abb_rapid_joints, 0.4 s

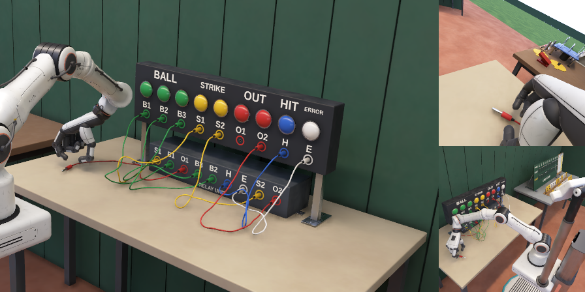R joints -19 58 61 11 91 -129, 614 323 27, -17 -7 -98, -34 94 0, 24, tips 24 35 155, 24 99 156, 9 62 105, -14 57 94, -31 55 85. Torso joints 523. Base. Camera -699 -1235 755, 78 55 -30, 60 -80 7
MoveAbsJ [-18.5,58.2,60.9,11.0,90.6,-129.2], vmax, fine, tool0;
g_MoveTo 23.7;
Set_thumb [23.7,35.1,154.8];
Set_index [23.5,98.6,156.4];
Set_middle [9.1,61.6,105.0];
Set_ring [-14.2,57.0,93.7];
Set_little [-30.7,55.2,84.6];
Set_torso [522.6];
Set_base [0.0,0.0,0.0];

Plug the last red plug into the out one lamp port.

MoveAbsJ [-19.7,60.8,59.8,12.1,88.7,-128.9], vmax, fine, tool0;
g_MoveTo 14.2;
Set_thumb [24.7,40.0,154.8];
Set_index [24.1,90.1,156.4];
Set_middle [9.1,61.9,104.8];
Set_ring [-14.2,56.9,93.1];
Set_little [-30.3,55.1,84.6];
